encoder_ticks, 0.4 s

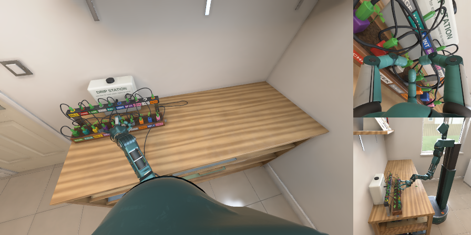R joints -23 14 98 18 -53 56, 640 211 115, 98 1 -21, 11 -87 48, 27, tips 0 -21 137, 21 12 138, -18 10 136. Torso joints 638. Base. Camera 104 -18 709, 62 -15 -77, -24 -97 0
1782,2209,3165,2255,1445,2680,27,0,-21,137,21,12,138,-18,10,136,638,0,0,2048

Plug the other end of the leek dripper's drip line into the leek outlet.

1748,2154,3306,2205,1371,2744,26,0,-21,136,19,10,137,-18,10,137,638,0,0,2048
